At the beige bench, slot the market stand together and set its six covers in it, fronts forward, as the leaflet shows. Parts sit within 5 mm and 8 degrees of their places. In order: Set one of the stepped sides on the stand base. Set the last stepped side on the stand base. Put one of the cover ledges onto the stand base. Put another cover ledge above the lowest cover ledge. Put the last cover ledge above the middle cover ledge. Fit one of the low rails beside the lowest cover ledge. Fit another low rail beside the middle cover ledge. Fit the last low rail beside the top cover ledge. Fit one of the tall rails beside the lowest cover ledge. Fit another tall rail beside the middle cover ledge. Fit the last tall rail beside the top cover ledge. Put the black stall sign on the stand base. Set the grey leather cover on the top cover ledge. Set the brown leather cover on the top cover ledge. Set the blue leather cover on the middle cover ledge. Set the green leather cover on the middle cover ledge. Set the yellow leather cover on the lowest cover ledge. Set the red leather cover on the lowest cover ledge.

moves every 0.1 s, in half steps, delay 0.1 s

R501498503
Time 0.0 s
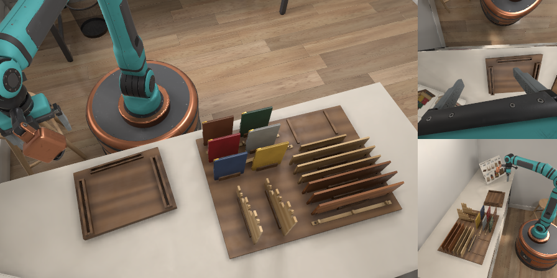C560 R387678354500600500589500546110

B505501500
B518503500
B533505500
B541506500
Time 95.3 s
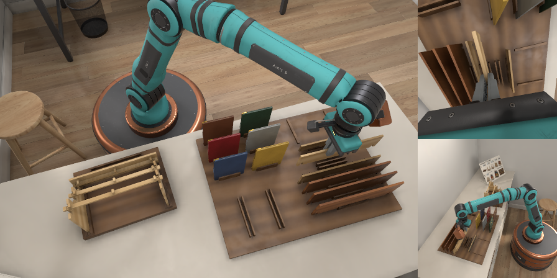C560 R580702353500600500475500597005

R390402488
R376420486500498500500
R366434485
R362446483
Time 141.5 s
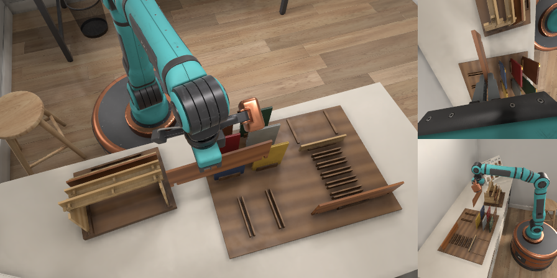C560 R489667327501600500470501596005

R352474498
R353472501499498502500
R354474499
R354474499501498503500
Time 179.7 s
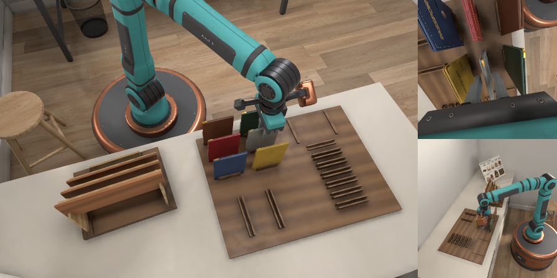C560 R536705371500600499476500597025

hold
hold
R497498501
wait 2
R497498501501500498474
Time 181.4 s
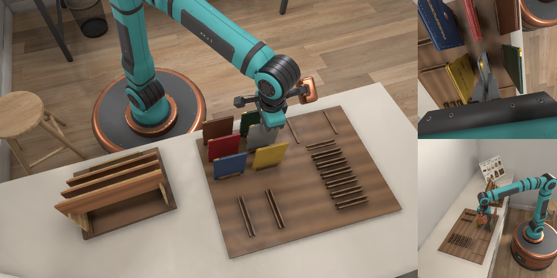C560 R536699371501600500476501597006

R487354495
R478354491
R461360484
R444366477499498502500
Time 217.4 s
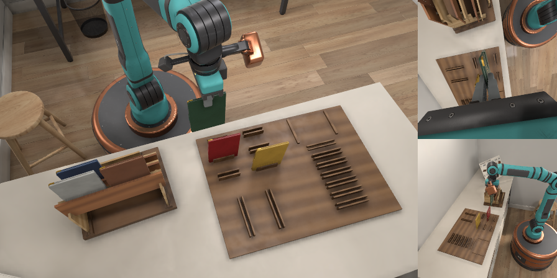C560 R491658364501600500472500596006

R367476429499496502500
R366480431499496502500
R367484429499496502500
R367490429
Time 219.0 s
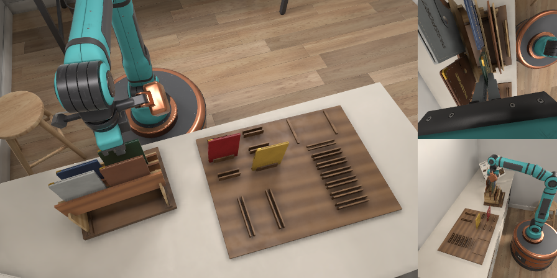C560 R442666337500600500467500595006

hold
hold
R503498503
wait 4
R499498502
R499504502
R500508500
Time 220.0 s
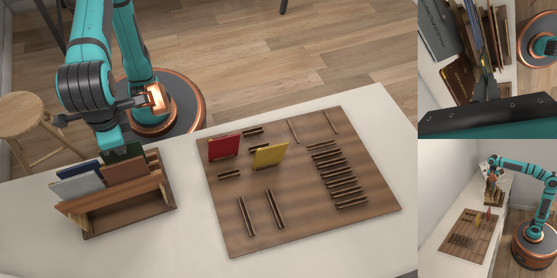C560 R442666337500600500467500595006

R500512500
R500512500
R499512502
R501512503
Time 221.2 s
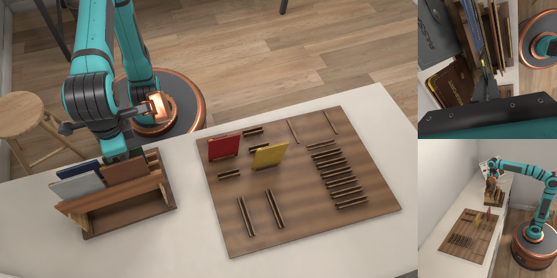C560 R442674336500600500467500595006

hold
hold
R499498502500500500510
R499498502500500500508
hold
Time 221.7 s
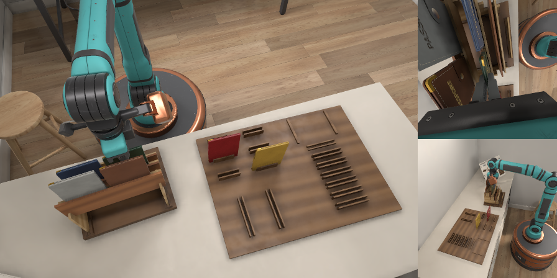C560 R442674336500600500467500595012

hold
R501488503
R501468503
R505440504
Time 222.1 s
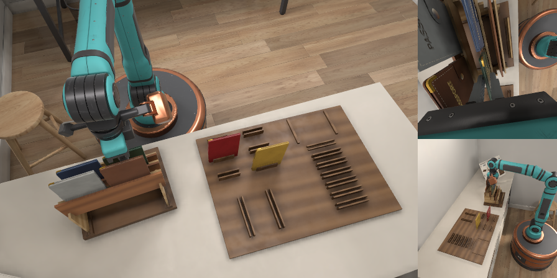C560 R442674336500600500467500595014

R515410506
R537400509
R571414516
R603444522500502500500
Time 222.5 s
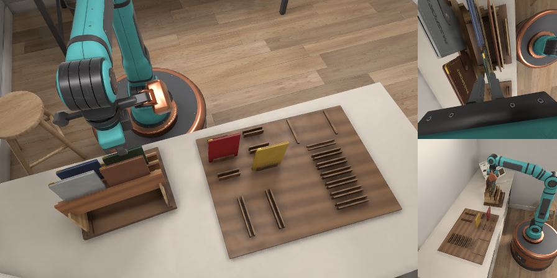C560 R444662337500600500467500595014

R625478527
R635506529500504500500
R638524528
R640532528500504500500
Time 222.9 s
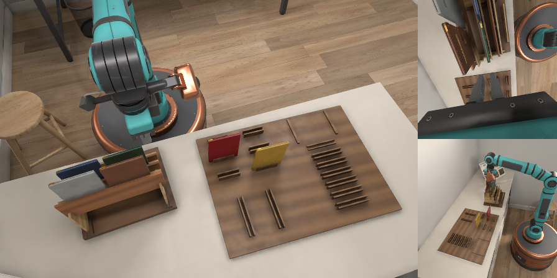C560 R461656340500600500469500595014

R640536528
R640536528499504497500
R637538530499504497500
R637540530
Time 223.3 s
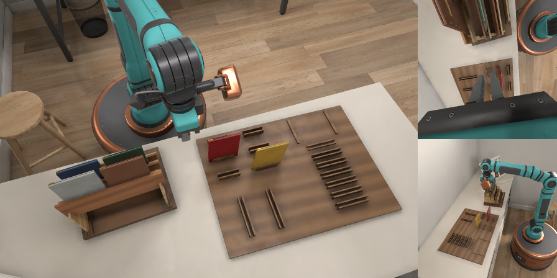C560 R483662344499600500470500596014

R638542528501504498500
R638544528
R636548527501504498500
R633552528
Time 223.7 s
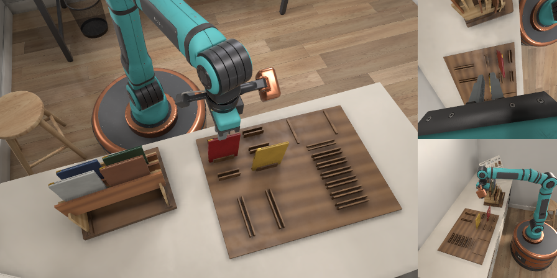C560 R507669349499600500473500596014

R630558527501504498500
R625566527
R618578524
R601584522
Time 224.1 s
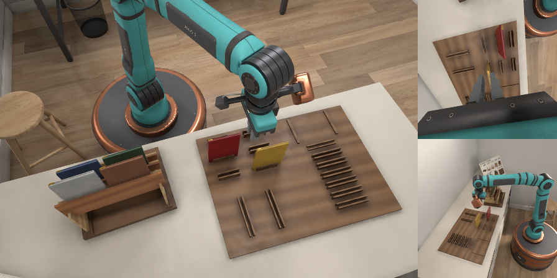C560 R528679353499600500475500597014

R574584515
R544568509
R519544506
hold
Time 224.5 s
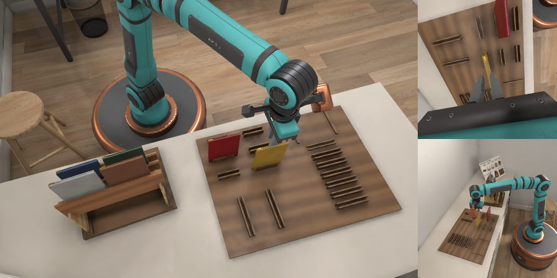C560 R539690355499600500475500597014

hold
hold
hold
hold
hold
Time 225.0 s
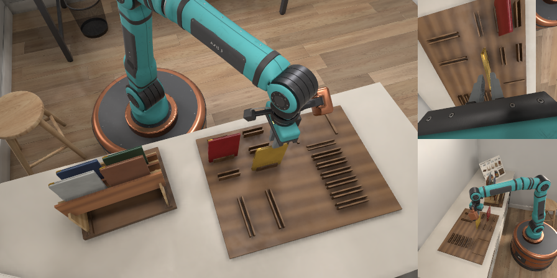C560 R540693355500600500475500597014

hold
R496498500
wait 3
R497522501500502500512
R498544499
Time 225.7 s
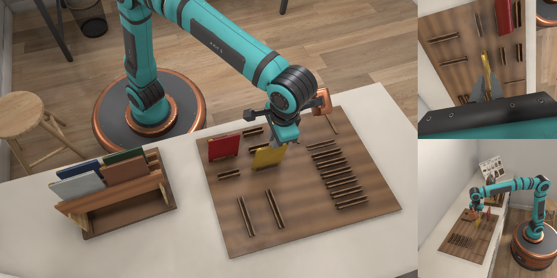C560 R540693355500600500475500597016

R498558499
R498552499
R497534501498500499500
hold
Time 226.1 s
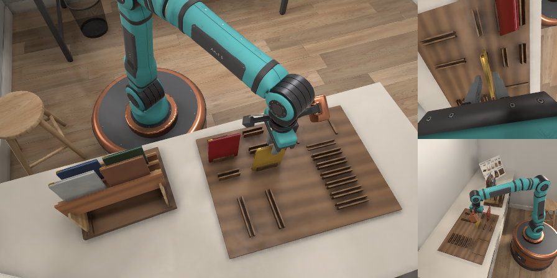C560 R540702355500600500476500597026

hold
hold
R497498501
hold
R497498501500500500474
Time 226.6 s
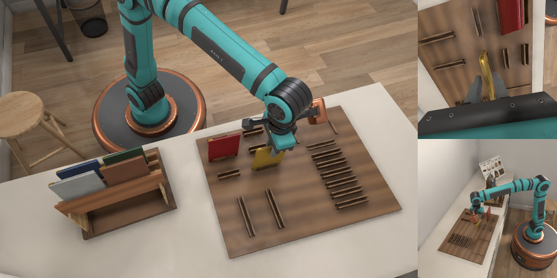C560 R540703355500600499476501597026

hold
hold
hold
R497494501
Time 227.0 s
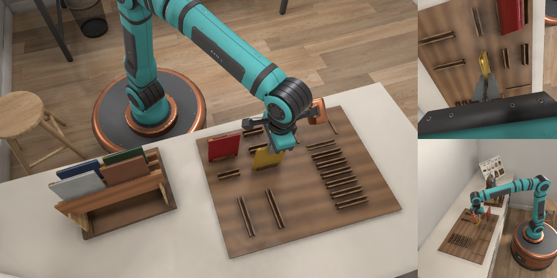C560 R540703355500600499475500597006

R497472501
R497444501
R493404501
R486378503
R463366507
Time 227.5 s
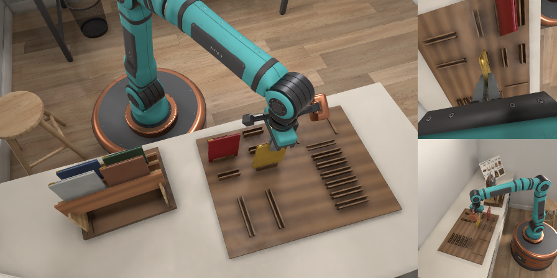C560 R540697355500600499475501597006

R437370511
R409384513
R386400514500498500500
R372420513
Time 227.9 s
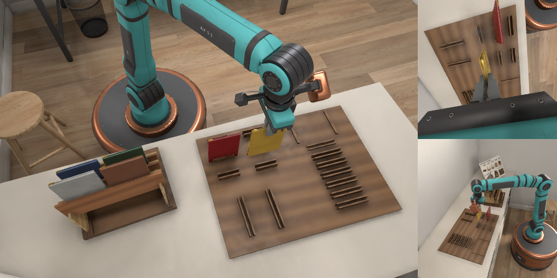C560 R530675356500600499475501597006

R361434513
R356446509500498500500
R353456507
R350464504499496502500
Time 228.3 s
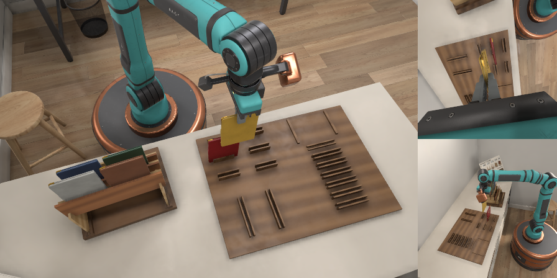C560 R512665358501600499474501597006

R348470501
R348476497501496503500
R348478492
R347482488501496503500
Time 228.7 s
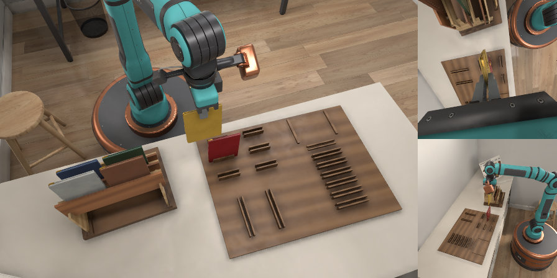C560 R488660358501600499472501596006

R346484485
R349486480499496502500
R347486477
R349488473499498502500
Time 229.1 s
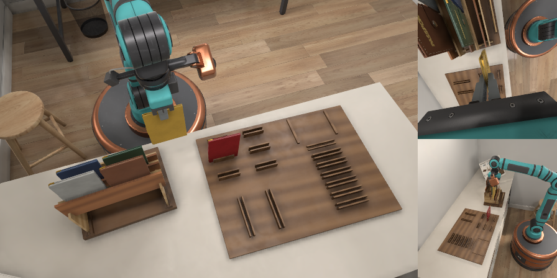C560 R464657355501600500470500596006

R349492469499498502500
R350500465
R352510461498496504500
R357528459
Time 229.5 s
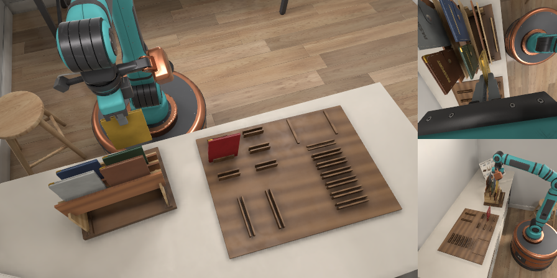C560 R441656351501600500469501595006

R363546460
R381574463
R402596469
R435602478
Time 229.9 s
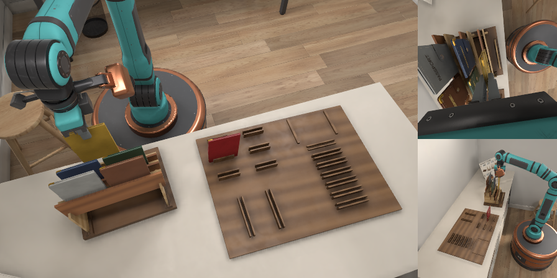C560 R419662344500600499468501595006

R464592488
R484562496
hold
R499512502
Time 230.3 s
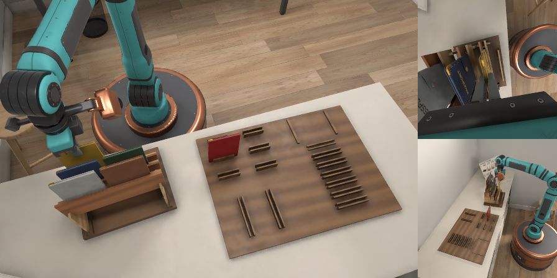C560 R411677341500600499468501595006

hold
hold
hold
hold
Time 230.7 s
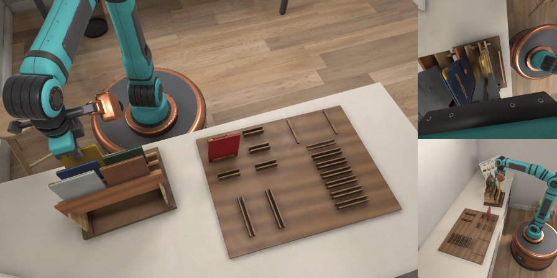C560 R411679341499600499468501595006

hold
R501496503
R503496503
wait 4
R501500503
R502504501501498498500
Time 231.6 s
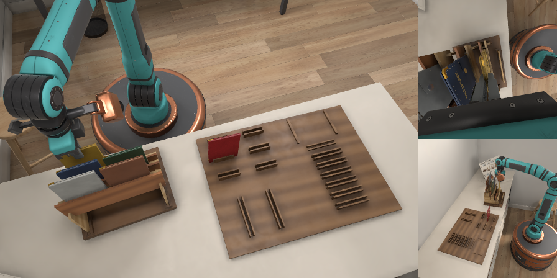C560 R411679341499600499468501595006

R503508499
R503512499
R502512501
R501514503
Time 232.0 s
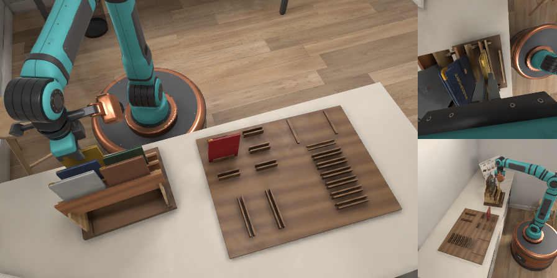C560 R412680341500600500467500594006

R501514503
R499514502
R499512502
R499512502
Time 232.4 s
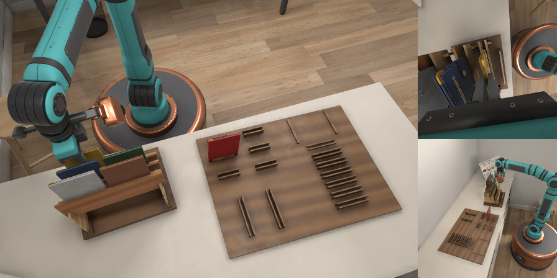C560 R412683340500600500467500594006

R501512503
R501512503
R501512503
hold
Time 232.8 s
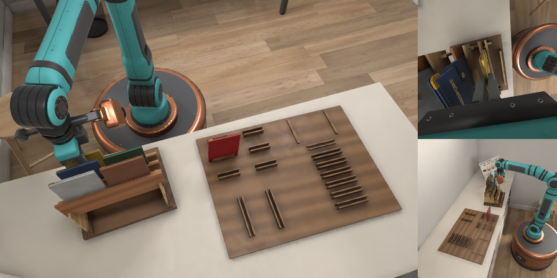C560 R412685340500600500467500594006

hold
hold
R501498503
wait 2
R501498503500500500510
R501498503500500500508
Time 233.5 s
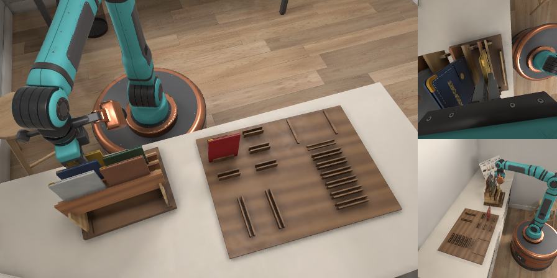C560 R412686340500600500467500594006

hold
hold
R499492502
R499470502
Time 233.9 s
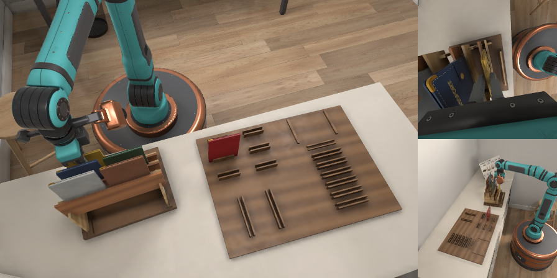C560 R412686340500600500467500594014

R503442503
R517412507
R536396512
R570412520500502500500
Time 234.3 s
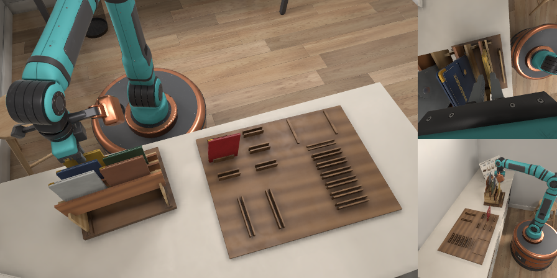C560 R412680341500600500467500594014

R599442527
R627476532500504500500
R639498535
R647510538500504500500
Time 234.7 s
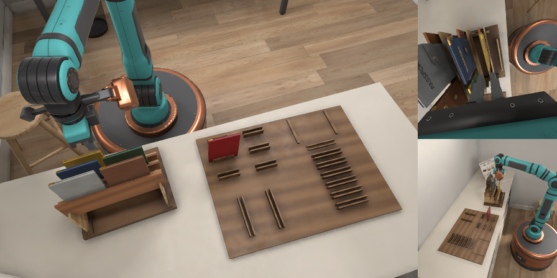C560 R425669344500600500468500595014

R648516539501504498500
R648518540501504498500
R648518539501504498500
R648518539499504497500
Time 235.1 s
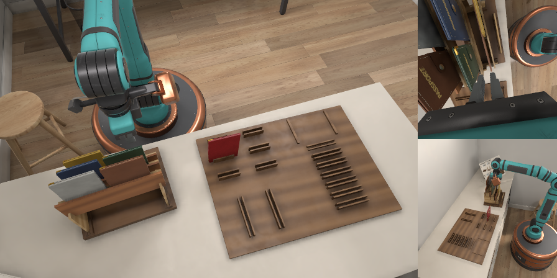C560 R448671349499600500470500595014

R648518539499504497500
R647522538499504497500
R647526538501504498500
R645534537501504498500
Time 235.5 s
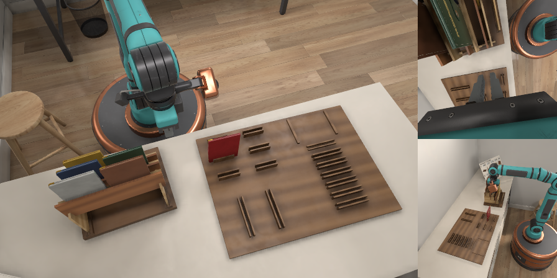C560 R471674355499600499473500596014

R641542536
R635558535
R619572531499502497500
R590580523
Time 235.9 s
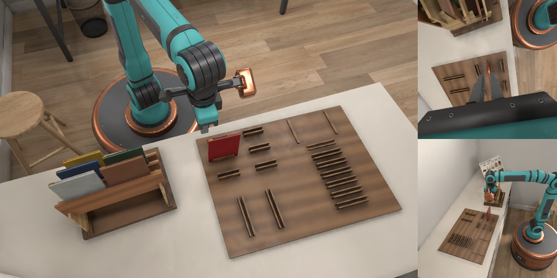C560 R494680360499600500474500597014

R556574516
R527552509
R511528505501500498500
hold
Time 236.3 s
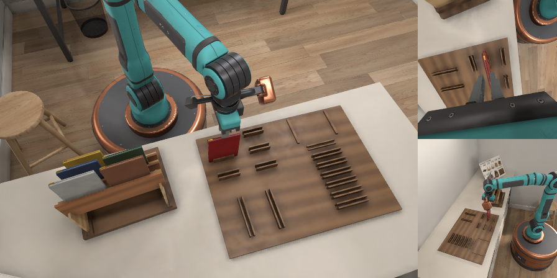C560 R505692363499600499475501597014

hold
hold
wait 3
R496498500
hold
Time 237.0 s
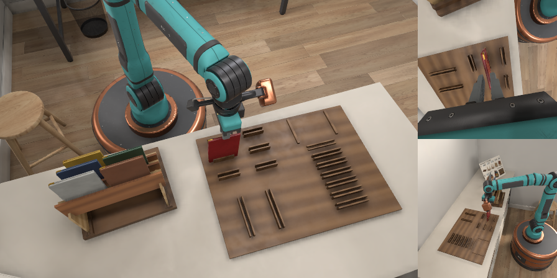C560 R506693363500600500475500597014

hold
hold
R499502502500500500512
R499522502
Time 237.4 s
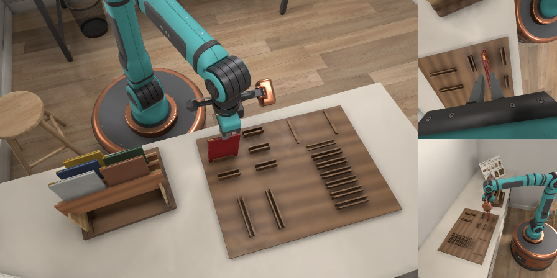C560 R506693363500600500475500597014

R499544502
R499556502
R500552500
R499534502
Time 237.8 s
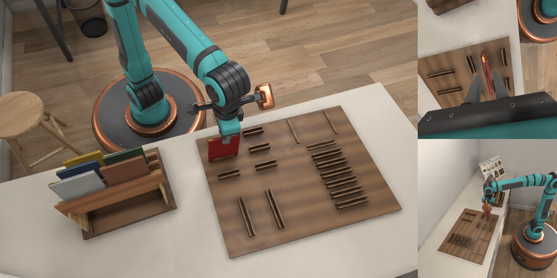C560 R506699363500600500475500597026

hold
R497504501
hold
hold
